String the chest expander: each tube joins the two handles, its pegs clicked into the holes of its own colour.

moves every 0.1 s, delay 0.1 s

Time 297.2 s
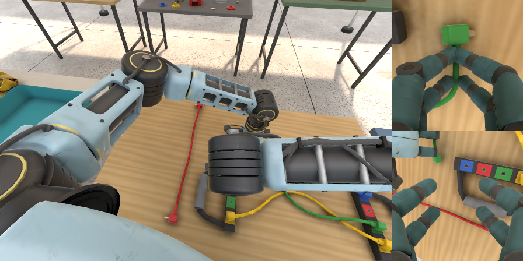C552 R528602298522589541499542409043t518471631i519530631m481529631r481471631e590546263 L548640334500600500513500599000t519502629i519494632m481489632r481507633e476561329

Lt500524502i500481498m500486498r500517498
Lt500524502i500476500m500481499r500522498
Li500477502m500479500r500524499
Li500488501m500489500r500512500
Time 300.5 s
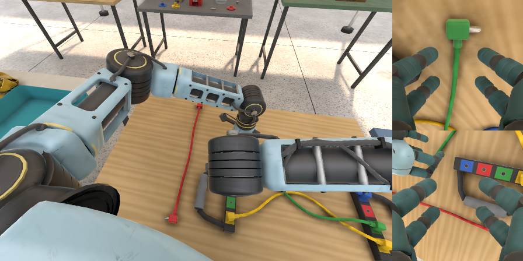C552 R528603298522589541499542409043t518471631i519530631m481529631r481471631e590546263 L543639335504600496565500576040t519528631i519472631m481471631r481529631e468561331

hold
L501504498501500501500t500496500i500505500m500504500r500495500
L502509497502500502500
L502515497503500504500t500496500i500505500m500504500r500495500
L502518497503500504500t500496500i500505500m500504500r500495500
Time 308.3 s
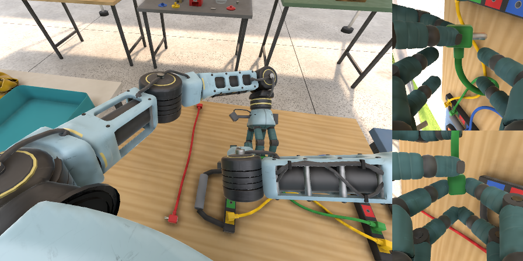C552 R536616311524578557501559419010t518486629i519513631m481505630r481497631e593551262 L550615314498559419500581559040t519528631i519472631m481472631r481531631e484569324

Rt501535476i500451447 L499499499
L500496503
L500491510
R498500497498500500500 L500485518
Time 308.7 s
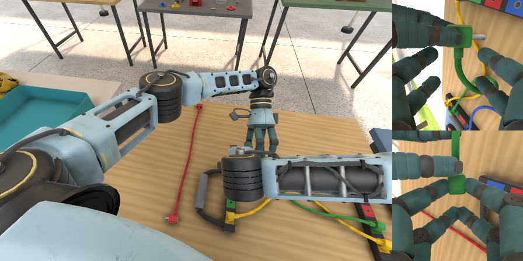C552 R536616311524578557501559419010t518486629i519513631m481505630r481497631e593551262 L550615315498559419500581559040t519528631i519472631m481472631r481529631e484569324

R496502494494500500500 L499480525
R491506487486501500500 L495479527504499501500
R485511480476501499500 L487482526510497503500
R479514473468502499500 L476488523518494506500
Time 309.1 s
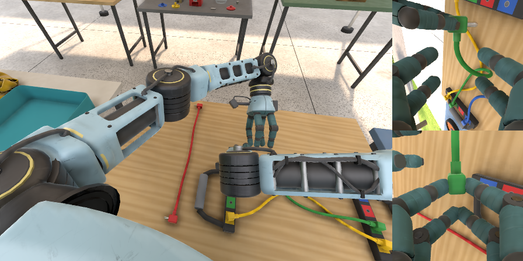C552 R534617309524583550501551414010t519486629i519513631m481505630r481497631e592551263 L550609323498561421499579561040t519528631i519472631m481472631r481529631e489565323

R475516469463502499500 L465494519525491508500
R474516469462502500500 L458498517529488509500
R477517471465501501500 L455500514531486509500
R483514477472501501500 L455501513532485508500
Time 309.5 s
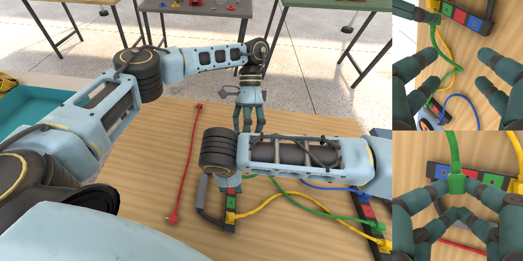C552 R527623299526596513499514401010t519486629i519513631m481505630r481497631e585555266 L540608331499580440486559579040t519528631i519472631m481472631r481529631e474559330

R490509485482500501500 L456501512532484507500e440472504
L457502513532484506500e444475499
R499502496t500535477i500451446 L457502513532484505500
L461501511529485503500
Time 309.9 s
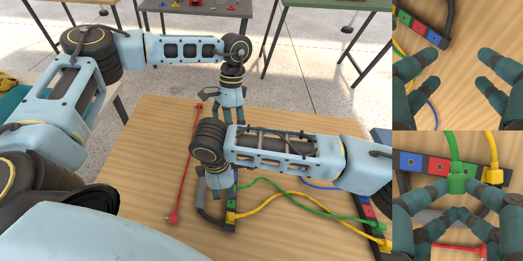C552 R524625294525597493499493400010t518486629i519512631m481505630r481497631e580560268 L525609337500596473466526591040t519528631i519472631m481472631r481529631e453549333

L468501509523488502500
L478500505516491501500
hold
L496500500
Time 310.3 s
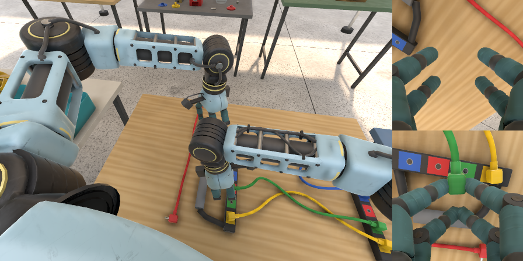C552 R524626294525597493499493400010t518486629i519512631m481505630r481497631e580560269 L515609341501600499453501588040t519528631i519472631m481472631r481529631e440545330

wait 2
R500499499
R500500498
R502505495500501501500
R504511490
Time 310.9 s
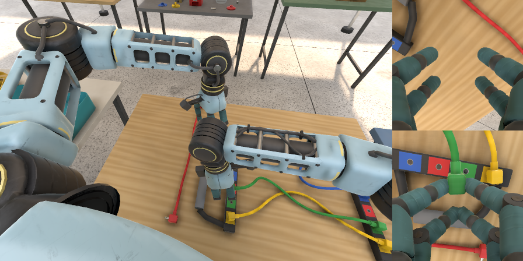C552 R524626294525597493499493400010t518486629i519512631m481505630r481497631e580560268 L514609341500600500453500588040t519528631i519472631m481472631r481529631e439545330

R506517487500502502500
R506521485501502502500
R505520488t500534477i500451445
R503518493
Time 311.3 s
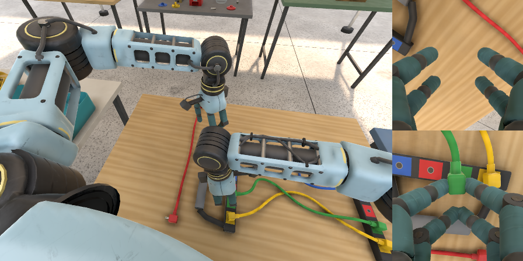C552 R525630291523597493498493400010t518486629i519512631m481505630r481497631e582562267 L514609341500600500453500588040t519528631i519472631m481472631r481529631e439545330

R501514496
R500513498
R500512499
R501514499
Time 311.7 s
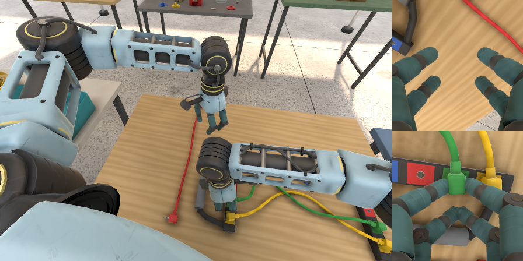C552 R526636289523597493497493400010t518486629i519512631m481505630r481497631e583565267 L514609341500600500453500588040t519528631i519472631m481472631r481529631e439545330

R501516499
R501516499
R501515499t500535475i500451449
hold
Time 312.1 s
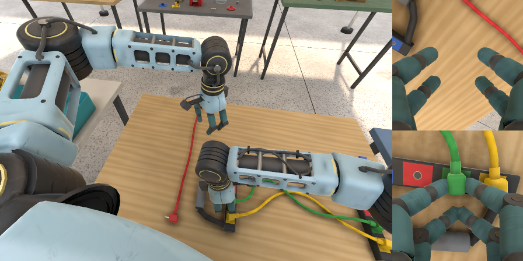C552 R526639290523597493497494400010t518486628i519512630m481505630r481497631e582567267 L514609341500600500453500588040t519528631i519472631m481472631r481529631e439545331

R501507499
R501501499
R501496498
R501492498
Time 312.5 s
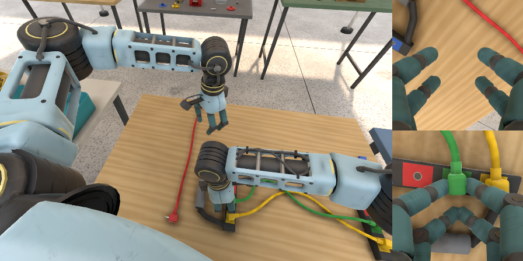C552 R526639290524597493497493400010t518487628i519513630m481505630r481497631e582567267 L514610341500600500453500588040t519528631i519472631m481472631r481529631e439545331

R501492498
hold
hold
hold
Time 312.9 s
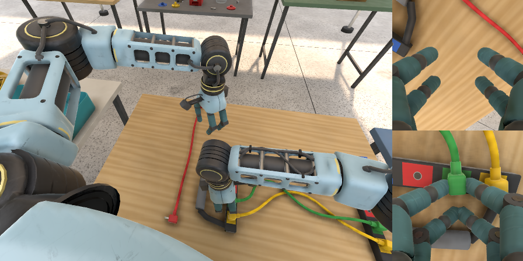C552 R526637289523597493497493400010t518486628i519513631m481505630r481497631e583566266 L514609341500600500453500588040t519528631i519472631m481472631r481529631e439545330

hold
hold
R500499499
R500500499t500520490i500468480m500470478r500531477
R500502499t500499500i500499500m500500499r500501500
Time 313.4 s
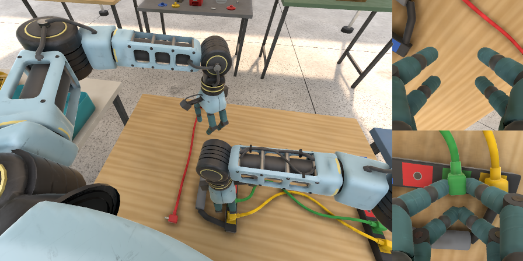C552 R526637289523597493497493400010t518486628i519513631m481505630r481496631e583566266 L514609341500600500453500588040t519528631i519472631m481472631r481529631e439545330

R500504499t500498500i500502500m500502500r500498500
R500504499t500497500i500504500m500503500r500496500
Rt500494501i500505500m500510500r500489500
R500499499t501491502i500505500m500511501r500486500
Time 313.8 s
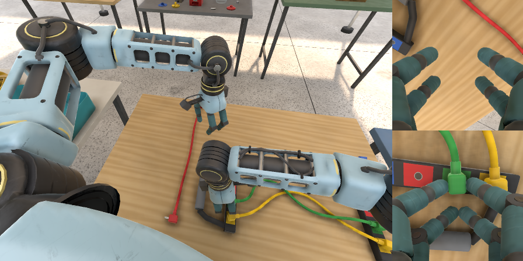C552 R526639289523597493497493400018t518483629i519517631m481509631r481493631e582567266 L514609341500600500453500588040t519528631i519472631m481472631r481529631e439545330

R499494499t501495502
R498486500t500501501m500505500
R496477500m500503500
R496467500e499484503
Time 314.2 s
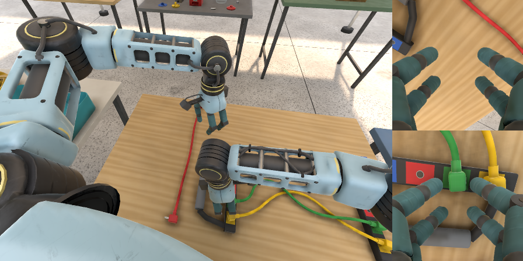C552 R525635290523597493497494400026t518479631i519521631m481519631r481480631e582565267 L514609341500600500453500588040t519528631i519472631m481472631r481529631e439545330

R496457500e500478503
R498448499
R499448499
R500455498
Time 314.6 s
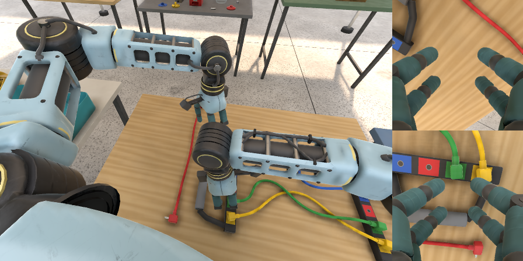C552 R524622290522597493497494400025t518479631i519521631m481520631r481480631e583560267 L514609341500600500453500588040t519528631i519472631m481472631r481529631e439545330

R500468498
hold
R501492499
hold
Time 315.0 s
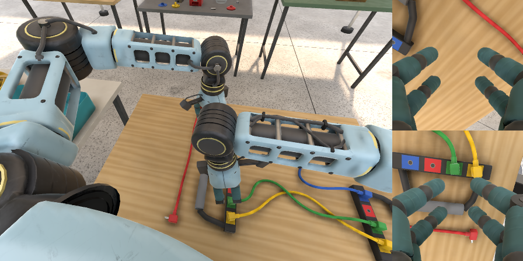C552 R524612290523597493497494400025t518479631i519521631m481520631r481480631e583555268 L514609341500600500453500588040t519528631i519472631m481472631r481529631e439545330

hold
hold
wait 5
B498498503
B492490511
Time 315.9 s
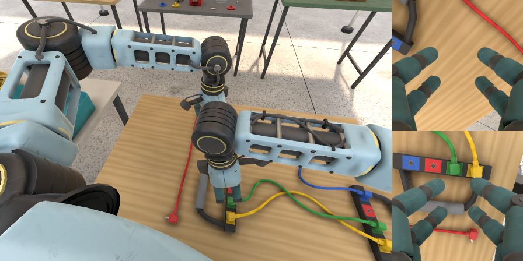C552 R524612290523597493497494400025t518479631i519521631m481520631r481480631e583554267 L514609341500600500453500588040t519528631i519472631m481472631r481529631e439545330

B484479522
R501499495 B476469533
B470460542
L501498496501500500500 B466454549
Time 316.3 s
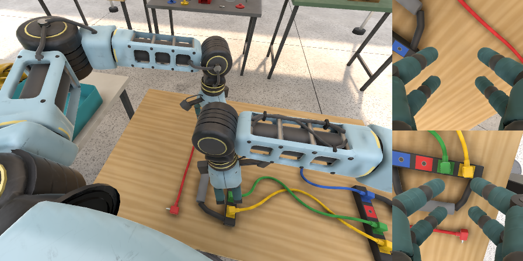C552 R524612289523597493497493400025t518479631i519521631m481520631r481480631e584554265 L515609340500600500453500588040t519528631i519472631m481472631r481529631e439545325

B464450554
B463449555
B464450553
R501500499 B467455548
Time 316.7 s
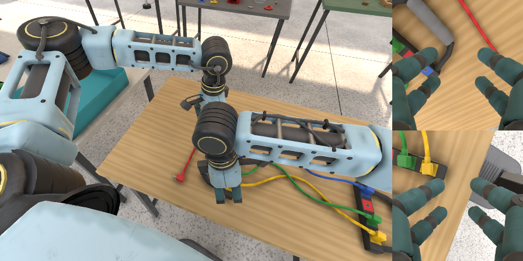C552 R524612290523597493497494400025t518479631i519521631m481520631r481480631e584554268 L515609341500600500453500588040t519528631i519472631m481472631r481529631e440545331

L500499499 B471462542
B477470533
B485480521
B494491509
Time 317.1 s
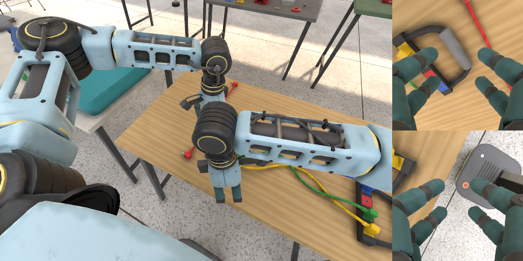C552 R524612291523597493497494400025t518479631i519521631m481520631r481480631e583555269 L514609342500600500453500588040t519528631i519472631m481472631r481529631e439545332

hold
hold
hold
hold
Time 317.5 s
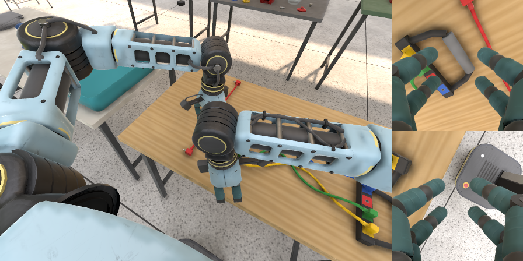C552 R524612290523597493497493400025t518479631i519521631m481520631r481480631e583554267 L514610341500600500453500588040t519528631i519472631m481472631r481529631e439545330

hold
hold
hold
hold
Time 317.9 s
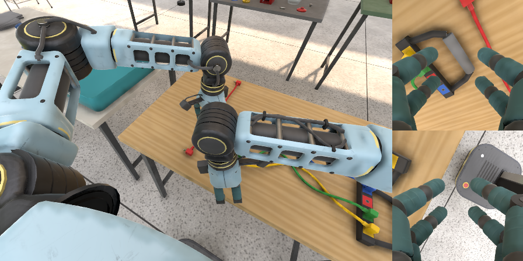C552 R524612290523597493497494400025t518479631i519521631m481520631r481480631e583554268 L514609341500600500453500588040t519528631i519472631m481472631r481529631e439545331

hold
hold
hold
hold
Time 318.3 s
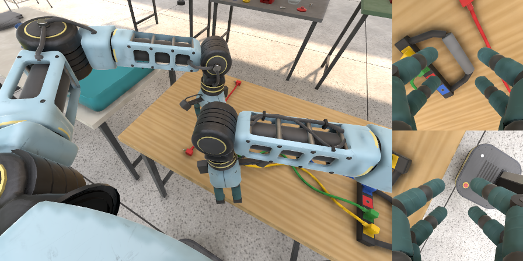C552 R524612290523597493497494400025t518479631i519521631m481520631r481480631e583554267 L514609341500600500453500588040t519528631i519472631m481472631r481529631e439545330

L495506500500494500500
L489514501500487500500
L480526503500477500500
L474535505500470500500
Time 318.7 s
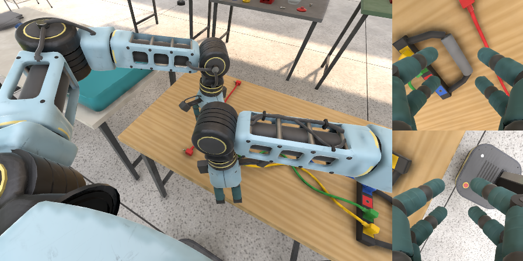C552 R524612290523597493497494400025t518479631i519521631m481520631r481480631e583554267 L513611341500600500448500586040t519528631i519472631m481472631r481529631e438546330

L472542505500466500500
L474545505500466500500
L481546503500473500500
L488544501500482500500
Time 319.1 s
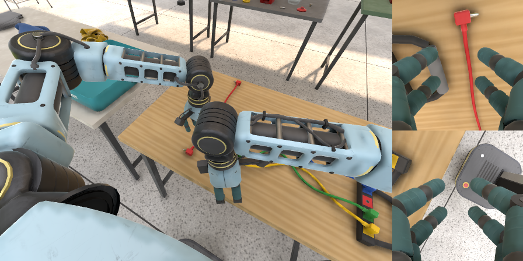C552 R524612290523597493497494400025t518479631i519521631m481520631r481480631e583554267 L505624343500600500422500563040t519528631i519472631m481472631r481529631e432551329

L494537500501490500500
L497528499
L499517498
L500508499500500500500
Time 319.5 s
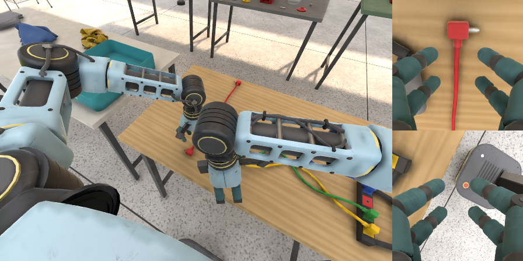C552 R524612290523597493497494400025t518479631i519521631m481520631r481480631e583554267 L501637344500600500413500549040t519528631i519472631m481472631r481529631e431556328

hold
hold
hold
hold
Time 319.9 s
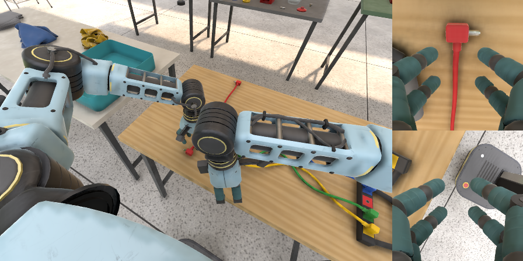C552 R524612290523597493497494400025t518479631i519521631m481520631r481480631e583554267 L501639344500600500413500549040t519528631i519472631m481472631r481529631e432557329

hold
hold
L501499498
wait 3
R503499500502506501500t500494501i500506500m500507500r500493500 L501504499500501500500t500495500i500506500m500505500r500495500e505497502
R507499501504513502500t500491501i500509500m500509500r500491500 L502509500e506501502
R513499504506522504500 L503515500500502500500t500495500i500506500m500505500r500495500e509503503
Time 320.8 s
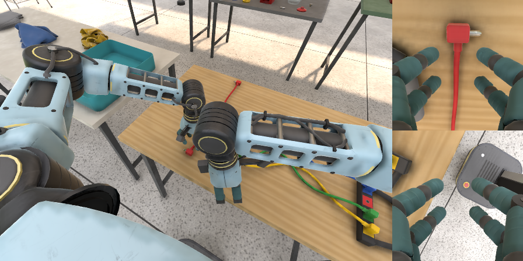C552 R525612290522597493494494400031t518476631i519524631m481523631r481476631e584554267 L502640344500600500413500549035t519526631i519474631m481474631r481527631e432556329

R517498505508529505500 L503518500t500495500i500506500m500505500r500495500e507508502
R520498507509534506500 L502515499t500495500i500506500m500505500r500495500e507506502
R520498507509537506500 L500511497t500495500i500506500m500505500r500495500
R520498507508538507500 L498506495t500495500i500506500m500505500r500495500
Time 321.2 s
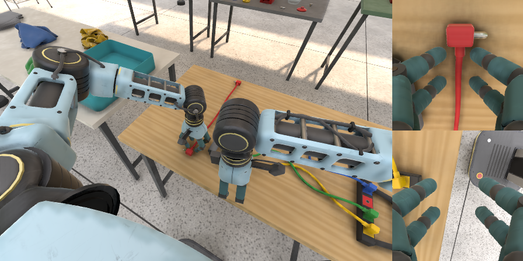C552 R530611293514599496458503409043t518471632i519530631m481529631r481471631e592555263 L502645344500600499414500550020t519519631i519482631m481480631r481520631e434558329

R520498507507538507500 L497503494t500495500i500506500m500505500r500495500
R520498507507538507500 L497501494t500495500i500506500m500505500r500495500
R520498507506538508500 L497501494t500495500i500506500m500505500r500495500
R521498507505538508500 Lt500495500i500506500m500505500r500495500
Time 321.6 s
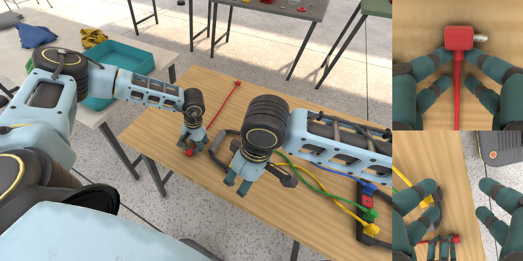C552 R537611296505600501423504436043t518471632i519530631m481529631r481471631e600557257 L501646343500600500414500550009t519513631i519488631m481486631r481515631e433558329

R521498507504538509500 Lt500500499i500501500m500505500r500495500
R521498507503538509500 L499501497t500500499m500505500r500495500
R520498507503537509500e519503480 Li500500499m500505500r500495500
R520499507502537510500 Lm500506500r500494500
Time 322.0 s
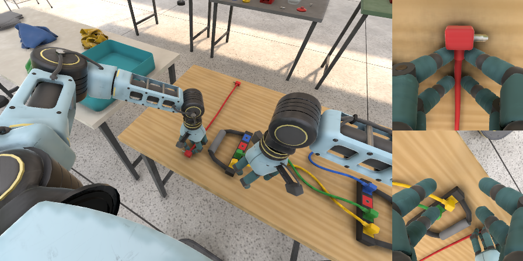C552 R542610298496600504405498469043t518471632i519530631m481529631r481471631e606559252 L501646342500600500414500550009t518514631i519489632m481489632r481511632e433558329

R520498507501537510500 Lm500507499r500493499
R520498507500538511500 L499500498t500493497i500513495m500514494r500486494
R520498508499538511500 L499498499t500477487i500535477m500536474r500464475
R520498508498537512500 L499491499t500465475i500547455m500549450r500451451
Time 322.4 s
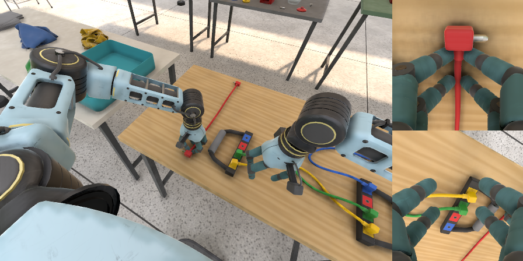C552 R549610301487599509402486511043t518471632i519530631m481529631r481471631e611561245 L501646342500600500414500551006t518513630i519490631m481490632r481511632e433558329

R520498507497537512500 L501482499t500462470i500548446m500551441r500449442
R520498507496537512500 L507469499499499498500t500463471i500548447
R520498506495537513500 L514459498497497495500
R520499507495536513500 L525453499495495491500
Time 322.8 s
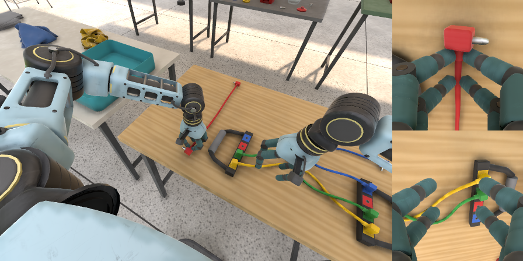C552 R555609304478597512418475551043t518471632i519530631m481529631r481471631e615563239 L502639342501600499413502550003t518511629i519492630m481491632r481510632e432557329

R521499507494536513500e509503482 L535453499494494489500
R520499507493535514500 L548463499494493487500
R520498507492535514500 L559474499494493487500
R520498507491535515500 L567483499494493486500
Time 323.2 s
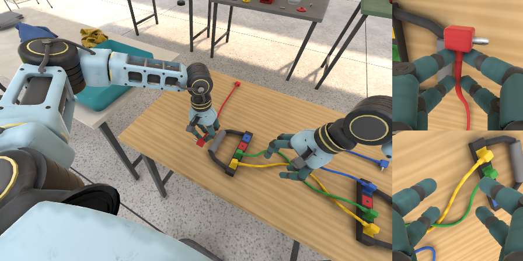C552 R561609306469594516449470581043t518471632i519530631m481529631r481471631e618565233 L514626342514599494411515543003t518511629i519492630m481491632r481510632e433553329

R521498508491535515500 L571487499494493485500e543502510
R520498507490534515500 L571489499494492485500e544506507
R520499507489534515500 L571490499495492485500e545506505
R519499507488533516500 L571490499495492485500
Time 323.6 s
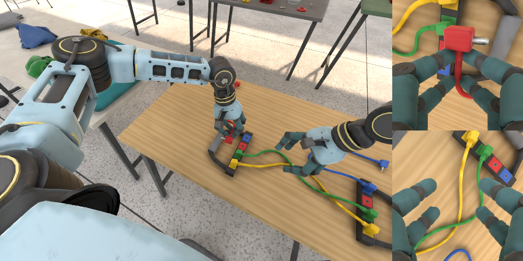C552 R568609309461590520490474596043t518471632i519530631m481529631r481471631e619566229 L537621342529595488411531534003t518511629i519492630m481491632r481510632e446554332

R519498507487533516500 L571490498495492484500
R520498508487533516500 L572490498496492484500
R520498507486532516500 L571490498496492484500
R519499507485532517500 L571491498497492484500
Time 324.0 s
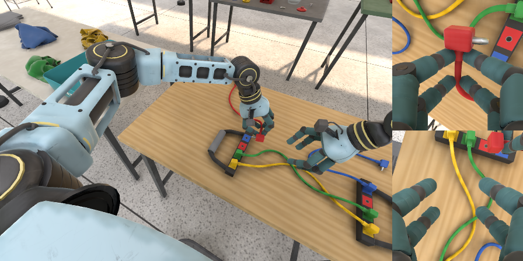C552 R574608312453585523530490595043t518471632i519530631m481529631r481471631e620567226 L561618341545588486415547524003t518511629i519492630m481491632r481510632e460557333

R519499507484531518500e501500497 L568491499497492485500
R519499508484531518500 L558493499498494487500
R519498508483530518500 L544494499499495490500
R519498508483529518500 L526497499500497493500
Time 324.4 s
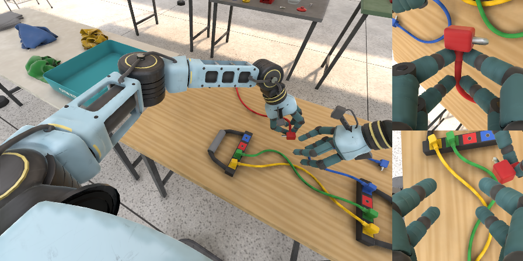C552 R580608315445579527560516578043t518471632i519530631m481529631r481471631e620568224 L582615341559580486422560516003t518511629i519492630m481491632r481510632e475561329

R518498508482528518500 L512498499
R518498508481528519500
R518498508480528519500
R518499508479527519500
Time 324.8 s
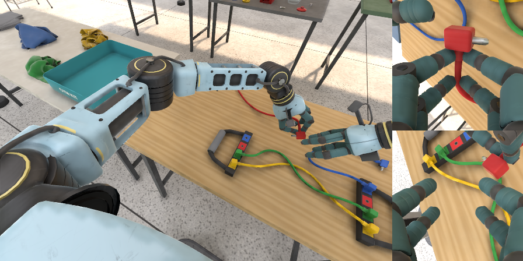C552 R587607318438572530575544549043t518471632i519530631m481529631r481471631e620569224 L588614341563577488424564514003t518511629i519492630m481491632r481510632e479562328

R519499507479526519500
R519499507478525520500
R518498507479524519500
R515498506481521517500
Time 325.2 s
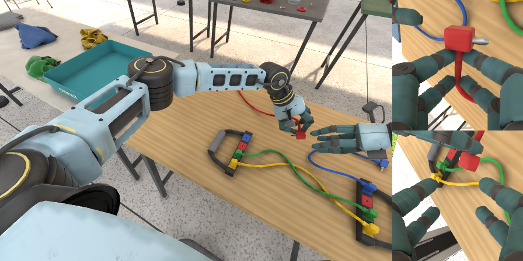C552 R593607320431565532571569513043t518471632i519530631m481529631r481471631e619570226 L588615341563577488424564514003t518511629i519492630m481491632r481510632e479562328

R511498505485516513500
R506499503491510508500
hold
hold
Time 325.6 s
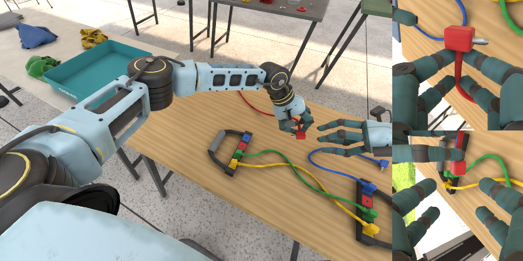C552 R597606322428560534561579489043t518471632i519530631m481529631r481471631e618570228 L588615341563577488424564514003t518511629i519492630m481491632r481510632e479562328

hold
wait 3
R498499500 L497499500
R497499500
hold
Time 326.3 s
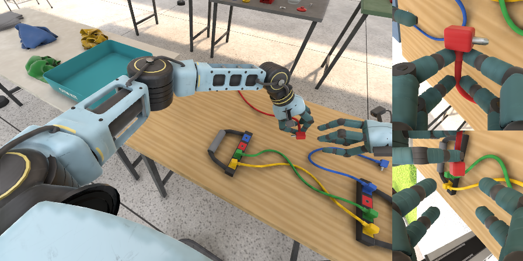C552 R597606322428560535561579489043t518471632i519530631m481529631r481471631e618570228 L587615341563577488424564514003t518511629i519492630m481491632r481510632e479562328

hold
hold
hold
R496503500501501506500t501506500i500495500m500495500r500505500
R493508501501502513500
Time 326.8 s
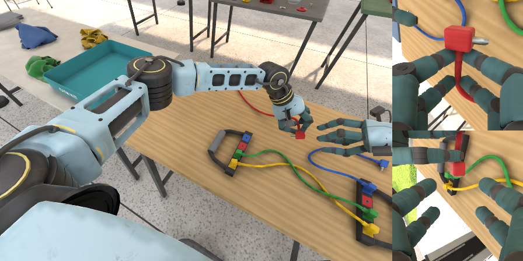C552 R597606322428560535561579489043t518471632i519530631m481529631r481471631e618570228 L587615341563577488424564514003t518511629i519492630m481491632r481510632e479562328

R489515503502503521500t500506500i500494500m500494500r500506500
R485520505503503525500t500506500i500494500m500494500r500506500e486525511
R482520507503503522500t500506500i500494500m500495500r500506500
R481515508502502515500t500506500i500494500m500494500r500506500
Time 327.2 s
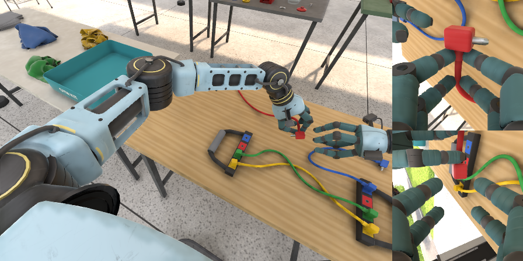C552 R593611324417542538541591489027t519479632i519523631m481522631r481478631e615578231 L587615342563577488424564514003t518511629i519492630m481491632r481510632e479562328

R481510507t500506500i500494500m500494500r500506500
R483506506t500506500i500494500m500494500r500506500
R488504504t500506500i500494500m500494500r500506500
Rt500501500i500499500m500494500r500506500
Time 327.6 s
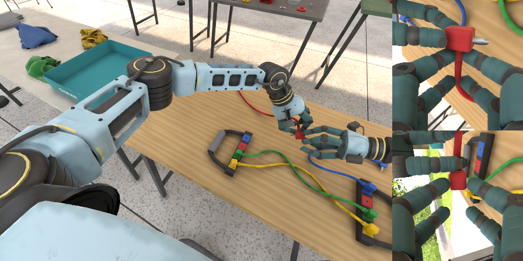C552 R588614326414533540532594490015t519486632i519517632m481515631r481485631e612581232 L587615341563577488424564514003t518511629i519492630m481491632r481510632e479562328

Rt500500499m500494500r500506500
Rm500494500r500506500
Rm500494500r500506500
Rt500502499i500497499m500498499r500501499
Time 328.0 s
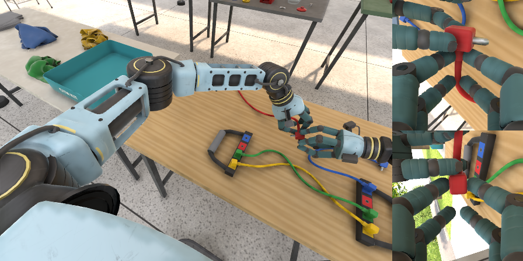C552 R587615327414533540532594490016t519485632i519517632m481509631r481491631e612581233 L587615341563577488424564515003t518511629i519492630m481491632r481510632e479562328

Rt500518492i500473487m500477486r500523486
Rt500532481i500455467m500460465r500540465
Rt500539469i500449447m500455446r500546446
R499499499t500538470i500449448m500455448r500545447
